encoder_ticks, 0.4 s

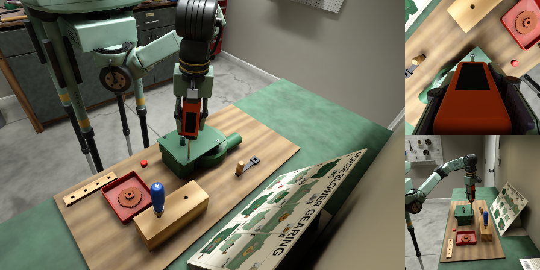R joints -56 119 68 97 57 106 -9, 661 -14 250, 0 0 -100, -68 -74 0, 41. Torso joints 616. Camera 994 -318 623, -51 53 -68, 67 74 8
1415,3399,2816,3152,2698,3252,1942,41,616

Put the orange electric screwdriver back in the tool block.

1457,3400,2817,3108,2711,3273,2019,32,616
